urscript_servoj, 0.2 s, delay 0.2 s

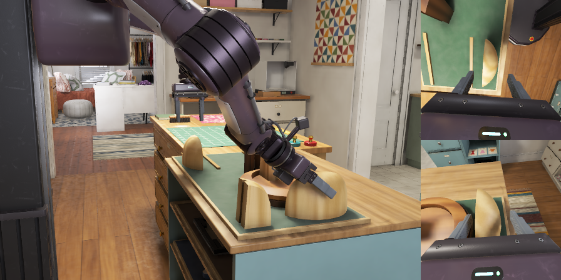R joints 41 48 -89 99 15 -49 -102, 556 -156 88, 78 0 -63, 0 -100 0, 80. L joints 99 83 -115 113 -71 0 -151, 376 385 179, 0 -12 -99, -100 0 0, 71. Torso joints 904. Base. Camera 51 -925 382, 29 94 -20, 96 -29 1
servoj([0.7111, 0.8390, -1.5489, 1.7200, 0.2610, -0.8541, -1.7755]) # right
rq_move(69) # right
servoj([1.7194, 1.4504, -2.0046, 1.9757, -1.2429, -0.0082, -2.6414]) # left
rq_move(89) # left
set_torso([0.904])
set_base([0.000, 0.000, 0.0000])

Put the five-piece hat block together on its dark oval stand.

servoj([0.6979, 0.7827, -1.5656, 1.6193, 0.2864, -0.8120, -1.7677]) # right
rq_move(113) # right
servoj([1.7193, 1.4529, -2.0044, 1.9802, -1.2429, -0.0101, -2.6398]) # left
set_base([0.000, 0.000, -0.0001])
